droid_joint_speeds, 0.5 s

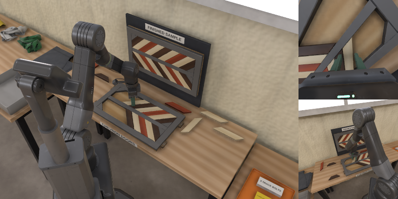R joints 34 40 97 0 43 -119, 395 -305 35, 0 0 -100, 100 -8 0, 39. Torso joints 478. Base. Camera -690 -170 1124, 70 -15 -70, -21 -98 -1

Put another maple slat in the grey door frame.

[0.25, -0.12, -0.11, 0.07, 0.23, -0.13, 0.64, 0.000, 0.000, 0.000, 0.000]
